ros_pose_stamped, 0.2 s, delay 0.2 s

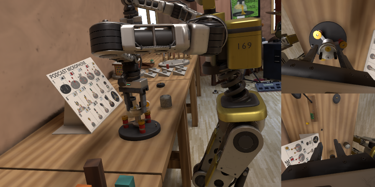R 441 -322 1146, 1 -5 -100, -99 -17 0, 37. L 336 112 917, 0 0 -100, 93 -36 0, 64. Base. Camera 29 1023 1256, 28 -92 -28, -96 -26 -13
right_pose: {position: {x: 0.4411, y: -0.3217, z: 1.1460}, orientation: {x: 0.764, y: -0.645, z: 0.022, w: 0.017}}
right_gripper: {position: 0.0371}
left_pose: {position: {x: 0.3363, y: 0.1119, z: 0.9174}, orientation: {x: 0.826, y: 0.564, z: 0.001, w: 0.002}}
left_gripper: {position: 0.0637}
base: {forward: 0.0000, left: 0.0000, turn_left: 0.000}

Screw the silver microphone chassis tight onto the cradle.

right_pose: {position: {x: 0.4410, y: -0.3218, z: 1.1463}, orientation: {x: 0.764, y: -0.645, z: 0.022, w: 0.017}}
left_pose: {position: {x: 0.3360, y: 0.1116, z: 0.9173}, orientation: {x: 0.501, y: 0.866, z: -0.002, w: 0.004}}
